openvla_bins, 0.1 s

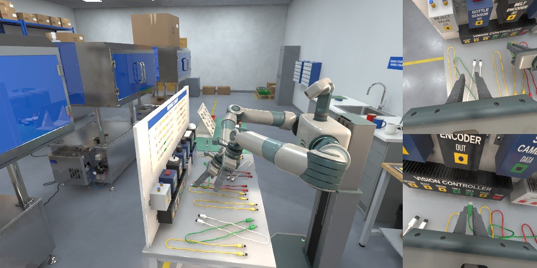R -25 286 1253, -61 71 36, 13 -36 93, 15. L 68 235 978, -34 86 37, 13 -35 93, 30. Base. Camera 1623, 0 -94 -35

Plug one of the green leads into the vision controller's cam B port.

122 131 130 128 128 128 0 128 128 128 128 128 128 60 128 128 128
